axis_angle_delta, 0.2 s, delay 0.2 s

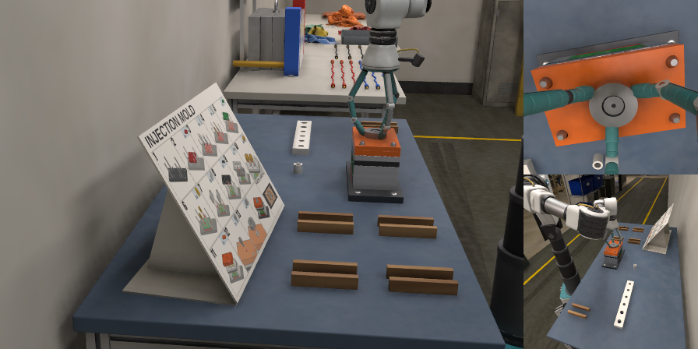R 422 -95 129, 0 0 -100, 90 44 0, 42, tips 0 -26 198, 25 15 199, -23 15 199. Base. Camera 1152 1203 532, -31 -89 -33, -95 32 1

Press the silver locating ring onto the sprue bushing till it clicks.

position: 0.1 0.1 0.5; rotation: -0.71 0.67 -0.23 0.2; gripper: 2.7; thumb: 0.0 2.9 -1.0; index: -4.5 -2.3 -2.1; middle: 4.4 -1.9 -1.9
